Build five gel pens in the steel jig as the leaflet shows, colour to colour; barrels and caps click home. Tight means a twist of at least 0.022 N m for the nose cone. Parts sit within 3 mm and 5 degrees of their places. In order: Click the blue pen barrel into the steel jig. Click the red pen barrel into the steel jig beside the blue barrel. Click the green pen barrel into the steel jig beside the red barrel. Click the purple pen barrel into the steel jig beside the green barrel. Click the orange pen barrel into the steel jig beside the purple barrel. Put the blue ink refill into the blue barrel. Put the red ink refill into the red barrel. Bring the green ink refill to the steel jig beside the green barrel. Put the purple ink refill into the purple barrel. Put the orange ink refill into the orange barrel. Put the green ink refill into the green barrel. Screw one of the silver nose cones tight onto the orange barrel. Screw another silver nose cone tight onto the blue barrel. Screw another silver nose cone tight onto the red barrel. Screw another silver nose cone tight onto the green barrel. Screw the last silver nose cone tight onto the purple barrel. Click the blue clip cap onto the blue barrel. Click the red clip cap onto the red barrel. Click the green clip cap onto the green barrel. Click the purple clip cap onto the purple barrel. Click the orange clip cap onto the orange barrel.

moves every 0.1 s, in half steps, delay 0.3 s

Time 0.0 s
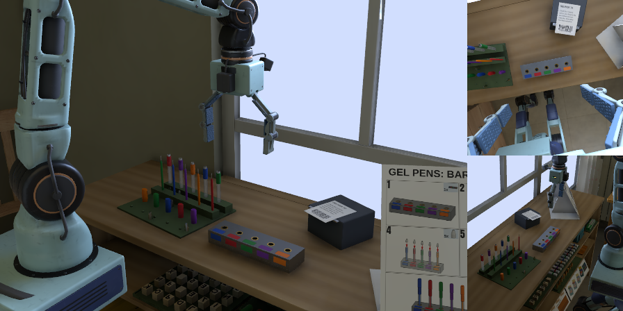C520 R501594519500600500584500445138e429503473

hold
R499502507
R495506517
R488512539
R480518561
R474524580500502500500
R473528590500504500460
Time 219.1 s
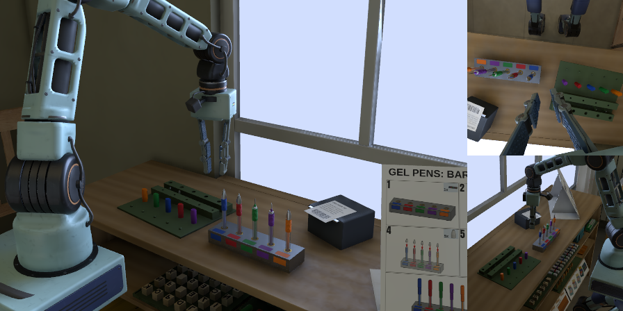C520 R486617552500600499402500522031e426509500

R443544575501438501500
R443544575503440500500
R441544577503442500500
R441546577501446501500
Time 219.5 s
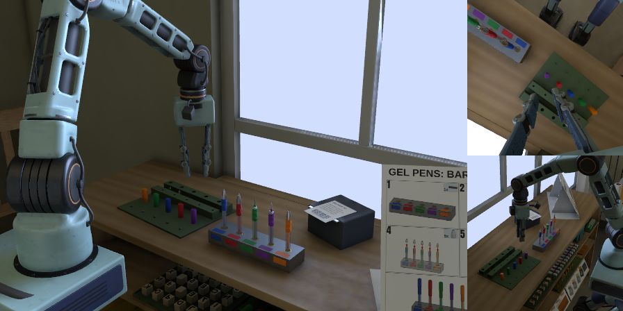C520 R472626569500600499403500475032e425513509

R441546577500452500500
R447544571501464499500
R451542561503474500500
R467536543501486501500
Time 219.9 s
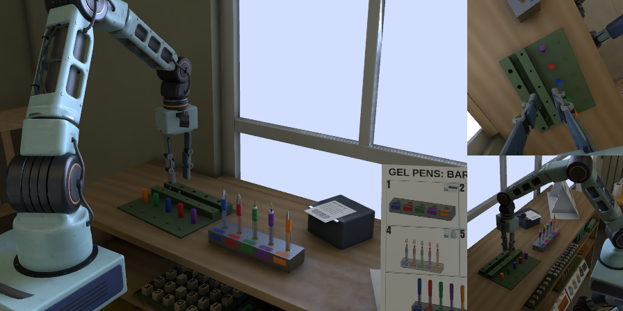C520 R460636586500600499422499437032e424519519

R482526525
R493514510
hold
hold
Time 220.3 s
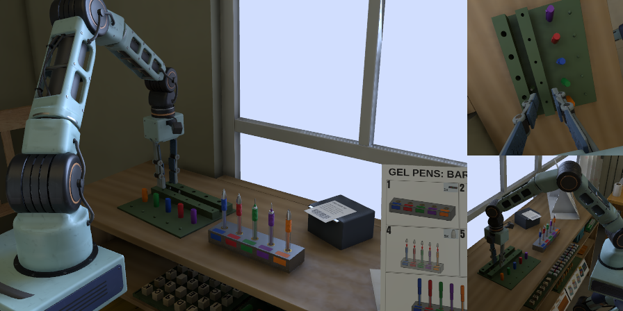C520 R451645597500600499434499425032e422527529

hold
R501508499
R503518500
R501522501
R500518500
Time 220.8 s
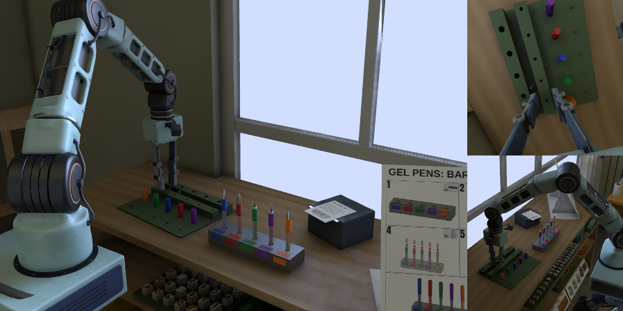C520 R450646598500600500433500426032e422528530

R500514500
R500514500
R500514500
R500514500
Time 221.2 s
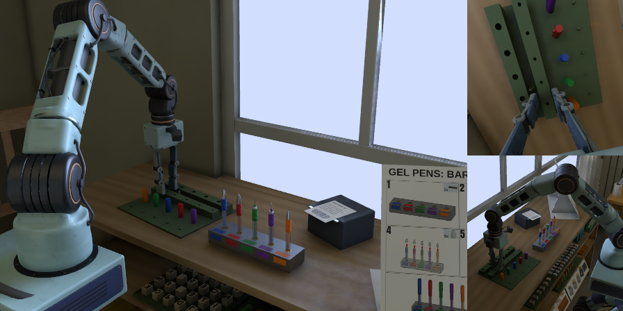C520 R450650598500600499433500426032e422530532

R500512500
R500510500
R497506503
R493502507
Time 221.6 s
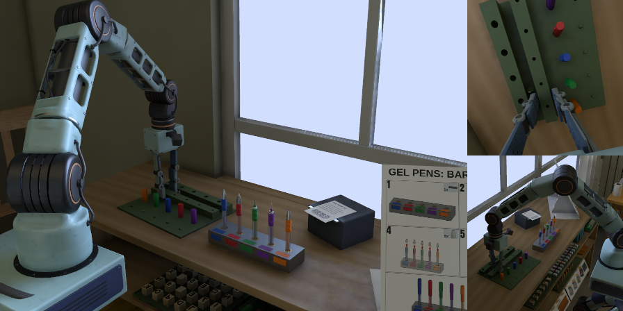C520 R450653598500600499433500426032e422531533

R488500510
R486500512
R485500513
R483500515
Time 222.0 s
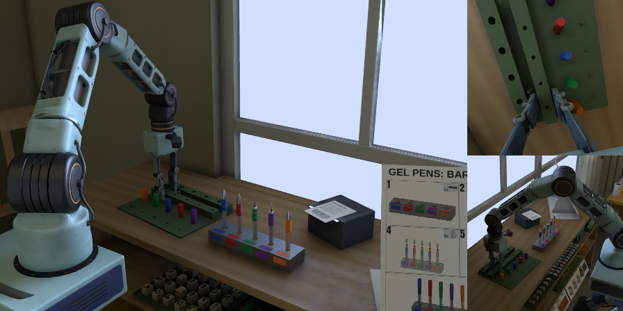C520 R450654599500600500433500426032e422532534

R483500515
R485500513
R488500513
R490500510
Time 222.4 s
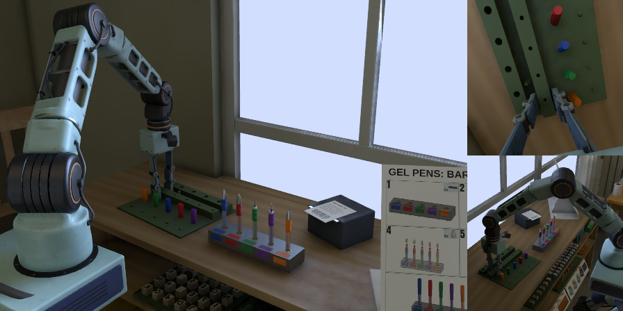C520 R446654602500600499433500426032e420533535

hold
hold
R500500500
hold
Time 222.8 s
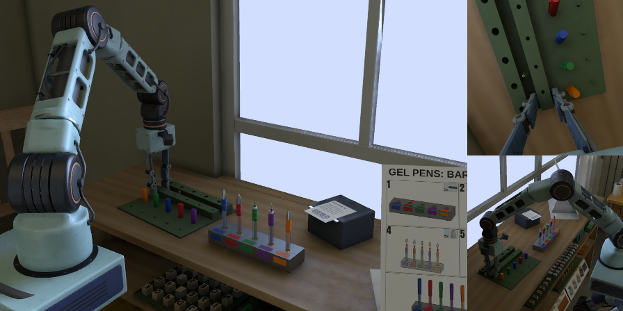C520 R444654604500600499433500426032e419535536

hold
R497500503
R496500504
R493500504
R496500504
R497500503
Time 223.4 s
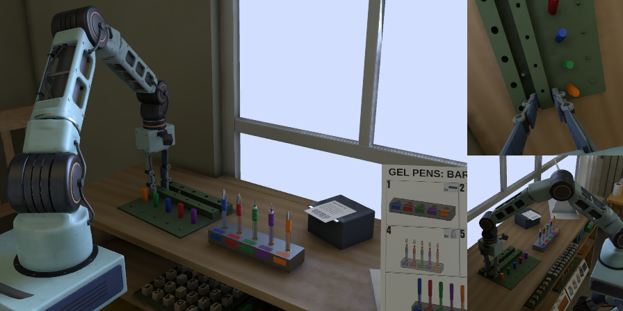C520 R443654605500600500433500426032e419535536

R500498500
R501490499
R503480497
R501468501
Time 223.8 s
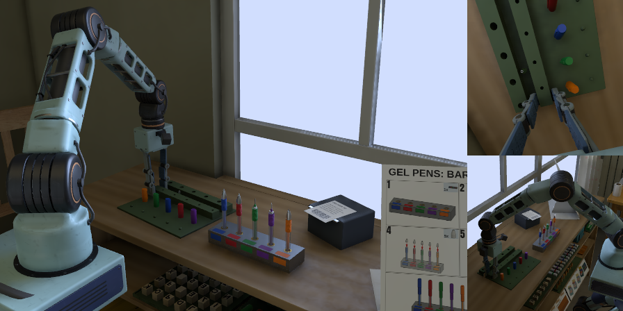C520 R442654605500600500433500426032e419535536

R499464510
R498476528
R497492544
R497500544
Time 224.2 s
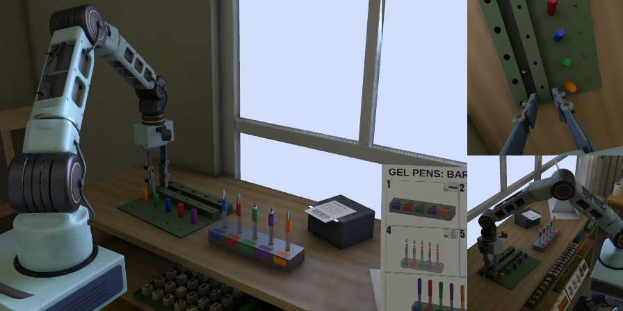C520 R443650605500600500433500426032e419534535

R497500530
R499500516
hold
R500500500
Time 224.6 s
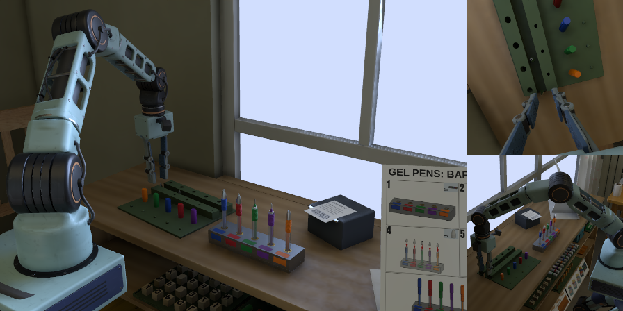C520 R442647613500600499433499426032e419538538

hold
hold
R499508501
R497516503
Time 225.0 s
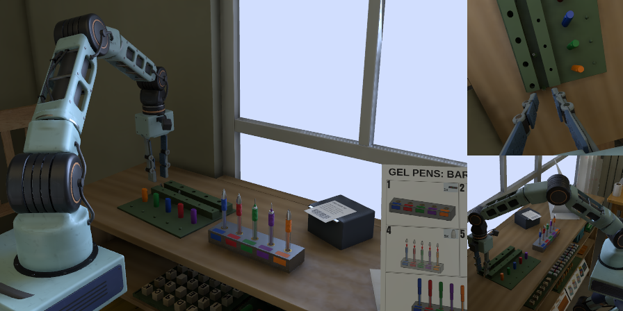C520 R442647615500600499433500426032e419539539

R497526503
R497532503
R499526501
R500516500
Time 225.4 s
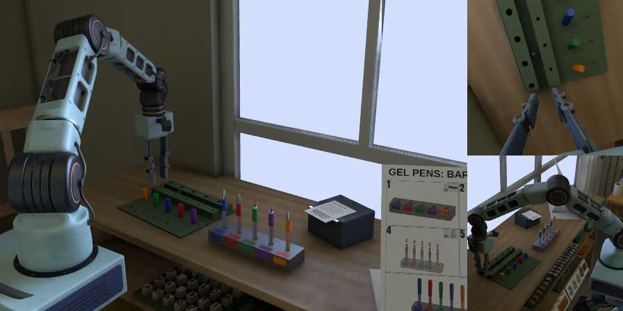C520 R441648615500600500433500426032e419540540

R503508497
R504504496
hold
hold
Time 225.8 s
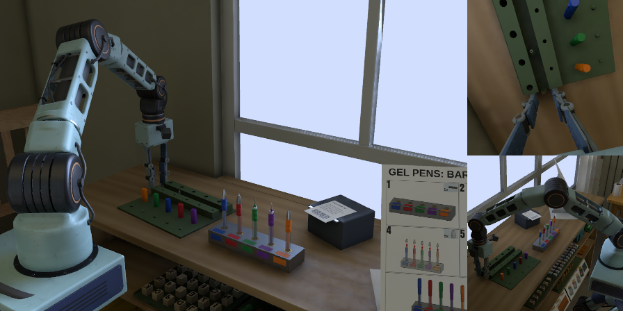C520 R441654615500600499433500426032e419542542

hold
R500500500500500500468
hold
hold
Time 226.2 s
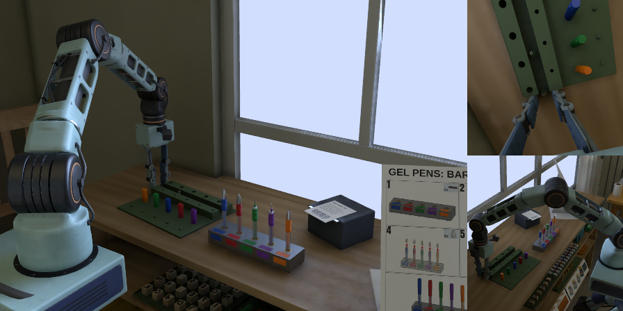C520 R442654615500600500433500426032e419542541

hold
hold
hold
hold
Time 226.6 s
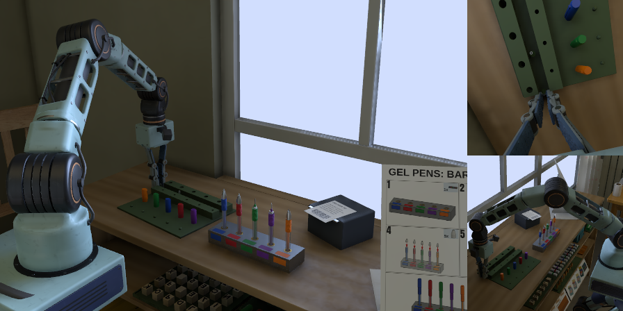C520 R442654615500600500433500426010e419542541

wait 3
R499496501
R496492504
R497484503
R500478500
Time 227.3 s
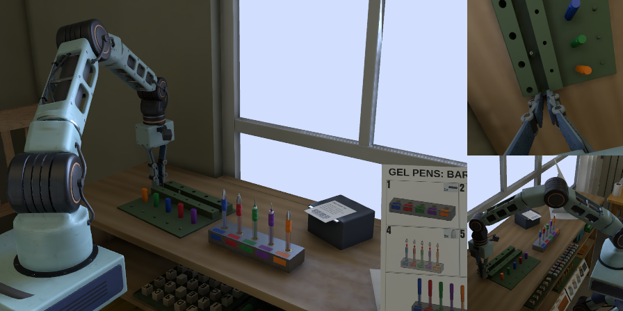C520 R442654615500600500433500426009e419542541

R505464491
R515450481500496500500
R534446458500484500500
R552450436500468500500
